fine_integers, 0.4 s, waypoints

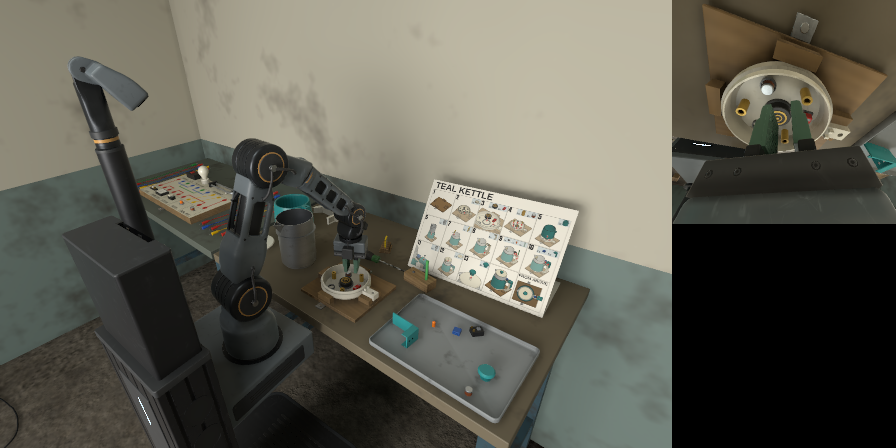R 418 -60 70, 0 1 -100, 41 -91 -1, 19. Base. Camera -334 -654 736, 67 57 -47, 63 -78 -6
41834,-6032,6952,-30641,-6565,-86,1941,0,0,0

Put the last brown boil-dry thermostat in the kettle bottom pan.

36227,-21233,7968,-31153,-3960,2,2982,2,0,-4
